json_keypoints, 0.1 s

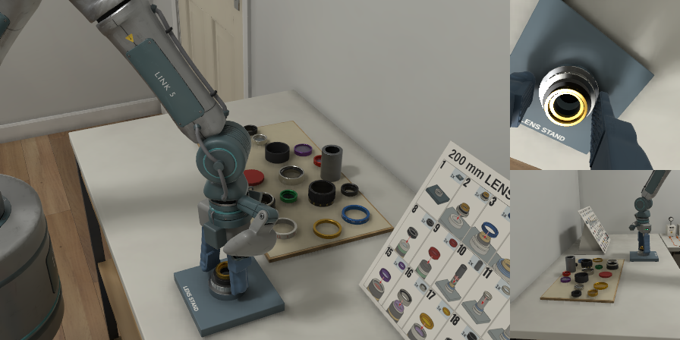R 447 -317 49, 3 -9 -100, 33 -94 9, 64. Base. Camera 172 -1038 757, 33 78 -53, 92 -40 0
{"arm": {"points": [443.3, -306.6, 168.4, 432.9, -278.1, 45.0, 460.4, -356.6, 52.8]}, "base": [0.0, 0.0, 0.000]}

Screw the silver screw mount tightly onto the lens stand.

{"arm": {"points": [450.3, -302.5, 167.9, 427.9, -281.9, 44.6, 490.4, -336.7, 52.3]}, "base": [0.2, -0.2, -0.001]}
